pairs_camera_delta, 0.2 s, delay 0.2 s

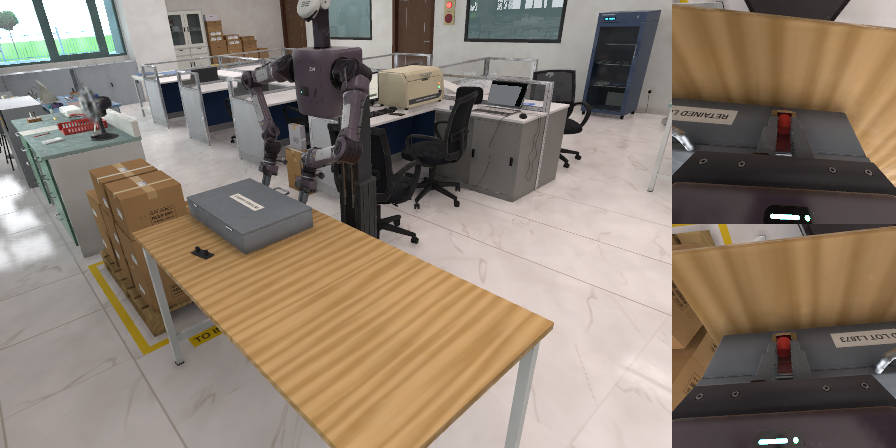R -365 -190 2232, -22 95 22, 64 31 -70, 16. L -158 -90 2008, -22 95 23, 64 32 -70, 16. Base. Camera 1674, -5 -89 -44

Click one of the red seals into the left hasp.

R: position x=+2 y=+3 z=+3 rotation rx=+0.2 ry=+0.1 rz=-0.3 grip=-16 | L: position x=+1 y=+3 z=+3 rotation rx=+0.1 ry=+0.2 rz=-0.2 grip=-16 | base forward=+0 left=+0 turn_left=+0.0
